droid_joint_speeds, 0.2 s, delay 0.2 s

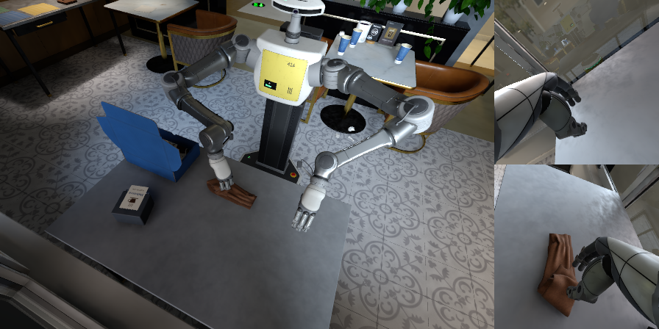R joints 70 41 -73 103 73 -65 22, 618 -46 97, -21 -21 -95, 55 79 -29, 43, tips 14 21 134, 25 81 135, 7 81 135, -12 81 131. L joints 80 75 -105 113 22 -43 99, 700 314 163, 21 0 -98, -98 -1 -21, 45, tips 14 -20 134, 25 -81 135, 7 -82 135, -11 -82 131. Torso joints 708. Base. Camera 1178 273 947, -61 -23 -76, -42 90 6

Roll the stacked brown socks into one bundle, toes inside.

[-0.48, 0.39, 0.13, 0.50, -0.72, 0.63, 0.32, 0.52, 0.000, 0.000, 0.000, 0.000, 0.000, 0.000, 0.000, 0.000, 0.000, 0.000, 0.000, 0.000, 0.00, 0.00, 0.00, 0.00, 0.01, 0.00, 0.00, 0.56, 0.000, 0.000, 0.000, 0.000, 0.000, 0.000, 0.000, 0.000, 0.000, 0.000, 0.000, 0.000, -0.002, 0.000, 0.000, 0.00]
